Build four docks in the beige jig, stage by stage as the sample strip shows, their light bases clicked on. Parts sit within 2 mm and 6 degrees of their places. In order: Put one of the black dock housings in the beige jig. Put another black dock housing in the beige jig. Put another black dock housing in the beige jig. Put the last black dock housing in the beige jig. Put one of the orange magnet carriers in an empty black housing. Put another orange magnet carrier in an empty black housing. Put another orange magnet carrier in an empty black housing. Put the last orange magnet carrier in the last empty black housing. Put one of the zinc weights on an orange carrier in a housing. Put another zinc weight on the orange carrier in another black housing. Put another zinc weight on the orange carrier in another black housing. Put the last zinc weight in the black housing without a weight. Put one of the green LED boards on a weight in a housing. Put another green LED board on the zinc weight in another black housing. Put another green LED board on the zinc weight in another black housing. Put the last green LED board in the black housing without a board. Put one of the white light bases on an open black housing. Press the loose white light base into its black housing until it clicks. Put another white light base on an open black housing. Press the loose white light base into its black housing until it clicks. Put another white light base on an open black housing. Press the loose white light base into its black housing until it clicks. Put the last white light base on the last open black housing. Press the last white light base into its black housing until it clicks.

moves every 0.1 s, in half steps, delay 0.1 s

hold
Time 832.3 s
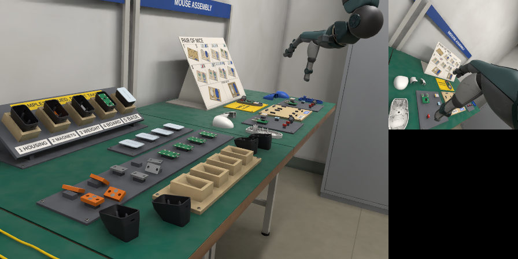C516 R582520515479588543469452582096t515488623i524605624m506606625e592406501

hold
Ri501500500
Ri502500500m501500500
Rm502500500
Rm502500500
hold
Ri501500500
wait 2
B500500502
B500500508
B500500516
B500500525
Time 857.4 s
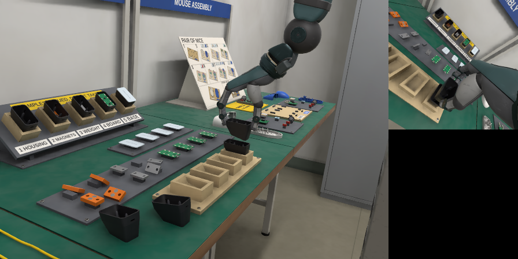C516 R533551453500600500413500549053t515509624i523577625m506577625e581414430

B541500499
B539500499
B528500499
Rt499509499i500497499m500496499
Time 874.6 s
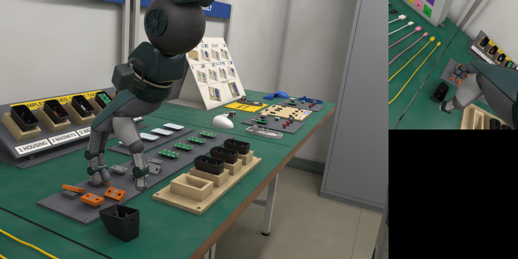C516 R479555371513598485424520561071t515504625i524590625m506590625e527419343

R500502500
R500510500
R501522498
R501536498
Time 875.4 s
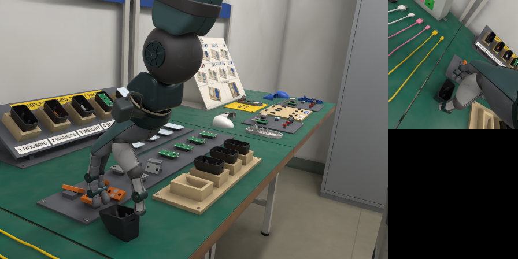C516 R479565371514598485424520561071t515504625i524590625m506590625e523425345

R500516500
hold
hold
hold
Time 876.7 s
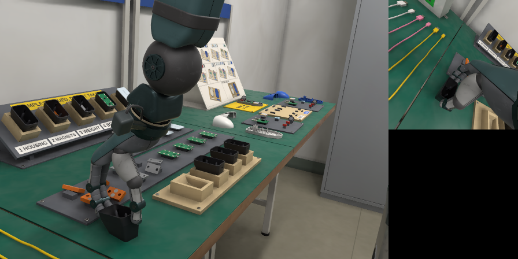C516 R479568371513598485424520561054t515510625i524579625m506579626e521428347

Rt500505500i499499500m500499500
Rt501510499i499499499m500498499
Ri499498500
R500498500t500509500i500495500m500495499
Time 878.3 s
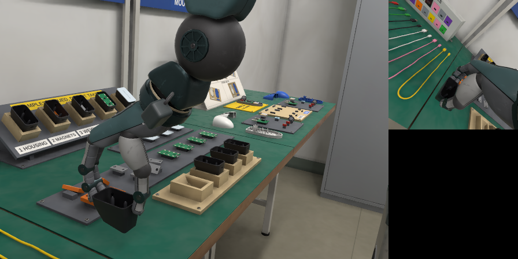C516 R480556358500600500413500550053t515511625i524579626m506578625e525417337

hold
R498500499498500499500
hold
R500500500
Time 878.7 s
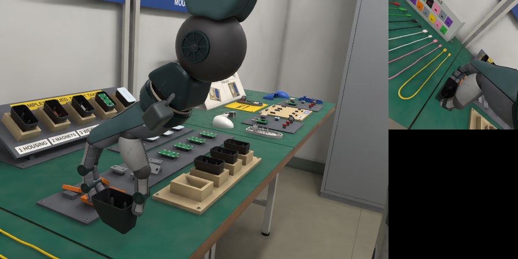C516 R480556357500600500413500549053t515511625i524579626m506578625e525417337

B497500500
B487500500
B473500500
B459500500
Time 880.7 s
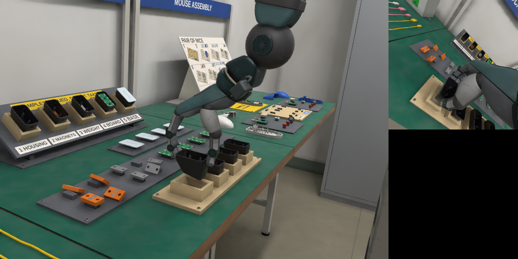C516 R506556404500600500413500549053t515511625i524579626m506578625e551417383

hold
R500512500
R500524500
R500530500500498500500
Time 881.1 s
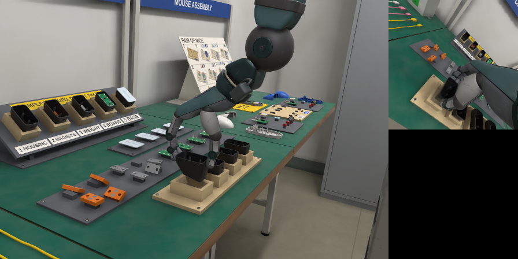C516 R506557404500600500413500549053t515511625i524579626m506578625e550418384

R500532500
R500526500
R500516500500500500500
hold
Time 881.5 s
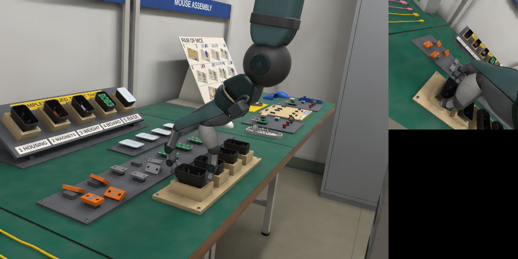C516 R506563404501600500413500549053t515511625i524579626m506578625e547424386

R500502500t499509499
hold
hold
Rt500506500i500497500m500497500
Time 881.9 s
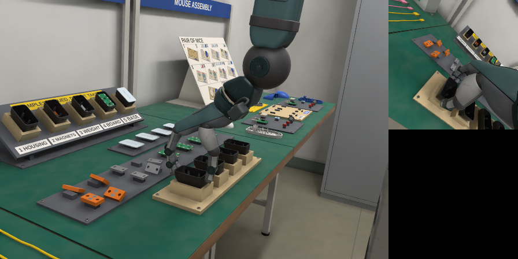C516 R506564404501600500413501549053t515511624i524578626m506578625e546424386

Rt500502500i500499500m500499500
Rt500499500i500501500m500501500
Rt500497500i500503500m500503500
Rt500495500i500505500m500505500
Rt500492500i500510500m500510500
Rt500496500m500508500
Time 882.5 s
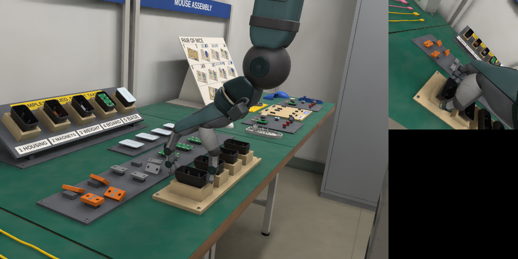C516 R506564404501600500413501549061t515506624i524582626m506583626e546424386

Rt501499500i500505500
R500498500
R500486500
R500474500t500501500
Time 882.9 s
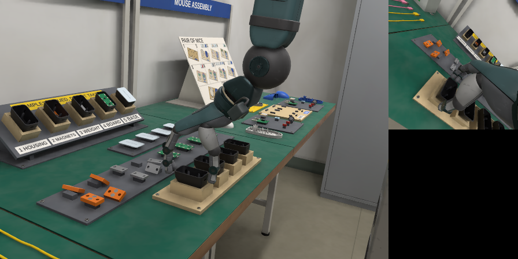C516 R506564404501600500413501549070t515504624i524589626m506589626e546424386

R501468498
R500470500
R500482500
hold
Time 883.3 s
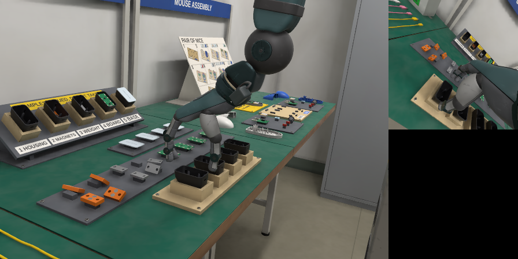C516 R506557404501600500413500549070t515504624i524589626m506589626e550419384

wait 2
Ri499501500m500499499
Rt500496500i498505500m499488497
Rt500490500i495511499m498465480
Rt500486499i493514498m499459462
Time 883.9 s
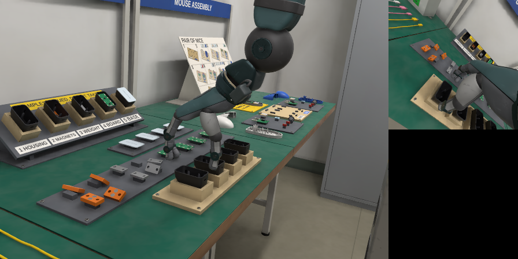C516 R506557404501600500413501549069t515503624i523592626m506582624e550418384

Rt500487499i493511498m501469458
hold
hold
Rm500499493
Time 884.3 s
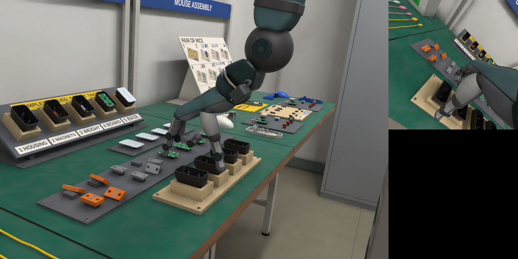C516 R506557404501600500413501549071t515488623i515606624m506544580e550418384

Rm500500495
R498500506t500516501i500489501
R493502517500502500500
R484502535501504498500t500514501i500487501
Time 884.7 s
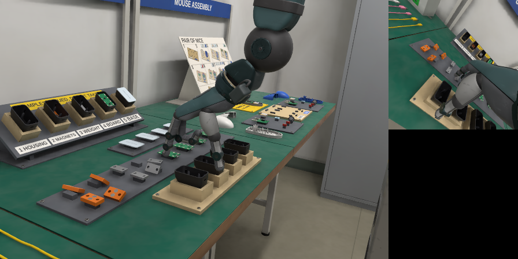C516 R506557405501600500413501549060t515496625i515599625m506544575e550419384

R477502557503504499500t500511500i500487500
R468500577506504499500t500513500i500487500
R461498592508500496500t500512500i500488500
R462506593511498495500t500502500i500498500
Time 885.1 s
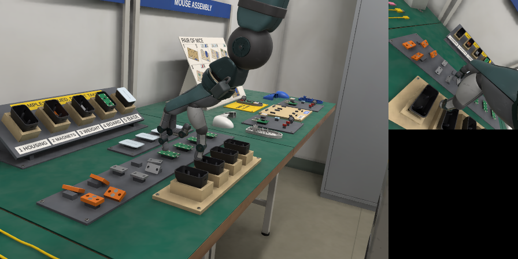C516 R500557418502600503414500551036t515512625i515583625m506544575e550421388

R471522577509494497500t500505500i500494500m500500497
R480534552509494497500t500502500i500496500m500500499
R491532525507492497500
R498524506506494499500t500501500i500497500m500500501
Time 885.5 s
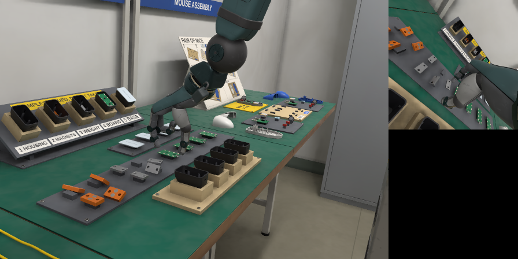C516 R494563433505599509412500548029t515517625i515577625m506544573e548429395

Rt500506499i500493499m500500499
Rt500501500i499500500m500500501
Ri500502500
hold
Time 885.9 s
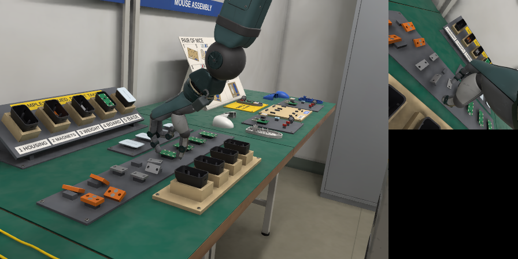C516 R494565433505599511411500546024t515519624i515574625m506544573e547431396

B504500500
B514500500
B529500500
B543500500
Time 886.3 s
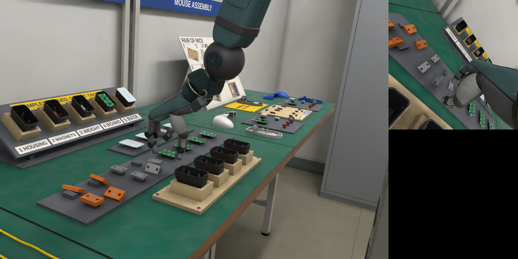C516 R493565430505599511411500546027t515518625i515576625m506544574e546431394

B553500500
B558500500
B557500500
B553500500
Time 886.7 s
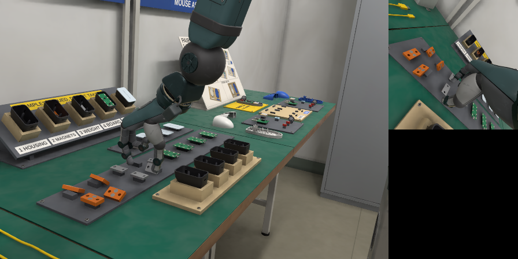C516 R481565410505599511411500546027t515518625i515576625m506544574e536431375

B544500500
B532500500
B517500500
hold
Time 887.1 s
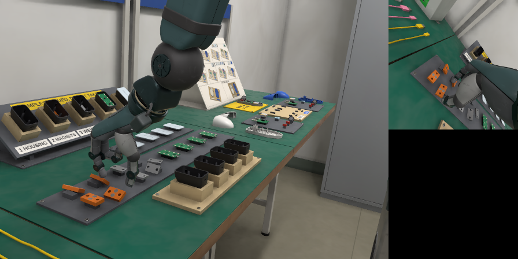C516 R473565394505599511411500546027t515518625i515576625m506544574e526431359

hold
hold
hold
hold
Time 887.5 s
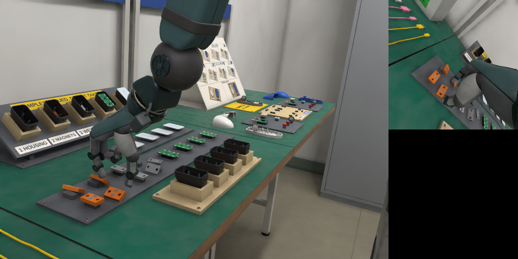C516 R473565395505599511411500546027t515518625i515576625m506544574e526431358

hold
R500502500
R500510500
R500518500
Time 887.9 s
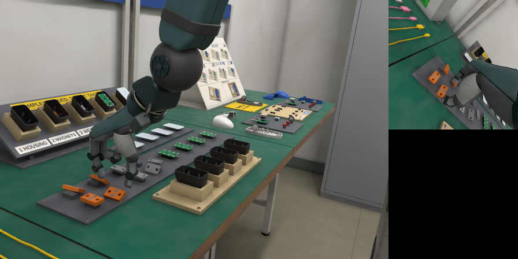C516 R473565394505599511411500546027t515518625i515576625m506544574e526432358

R500524500
R500526500498500499500
R500520500
R501514498
